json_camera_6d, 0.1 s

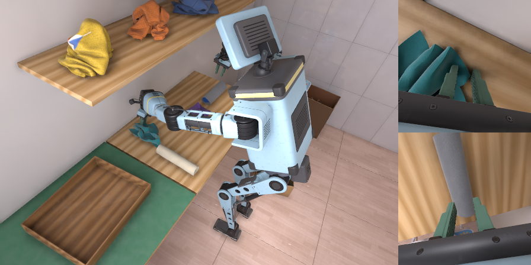R 134 -395 1821, -22 65 73, -83 -51 21, 30. L -337 -64 1649, -27 66 70, 34 -62 71, 24. Base. Camera 1149, 10 -71 -69
{"right": {"position": [0.134, -0.395, 1.821], "rotation": [-0.509, 0.563, -0.651, -0.833, -0.514, 0.207], "gripper": 0.030}, "left": {"position": [-0.337, -0.064, 1.649], "rotation": [-0.903, -0.426, 0.061, 0.338, -0.616, 0.712], "gripper": 0.024}, "base": [0.000, 0.000, 0.000]}

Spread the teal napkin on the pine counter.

{"right": {"position": [0.133, -0.395, 1.821], "rotation": [-0.509, 0.563, -0.651, -0.833, -0.514, 0.207], "gripper": 0.030}, "left": {"position": [-0.338, -0.061, 1.648], "rotation": [-0.905, -0.421, 0.064, 0.339, -0.621, 0.707], "gripper": 0.022}, "base": [0.000, 0.000, 0.000]}
